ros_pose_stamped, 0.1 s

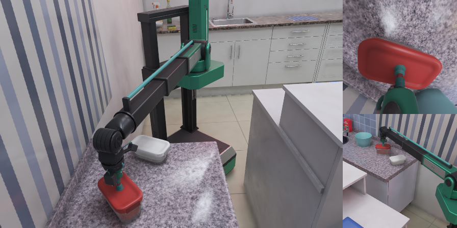R 504 -917 87, 0 1 -100, 89 45 1, 0. Camera 1052 -1168 673, -64 59 -49, 70 71 -6
pose: {position: {x: 0.5041, y: -0.9173, z: 0.0867}, orientation: {x: -0.525, y: -0.851, z: -0.005, w: 0.003}}
gripper: {position: 0.0000}

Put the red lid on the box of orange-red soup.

pose: {position: {x: 0.5027, y: -0.9156, z: 0.0825}, orientation: {x: -0.525, y: -0.851, z: 0.000, w: 0.000}}
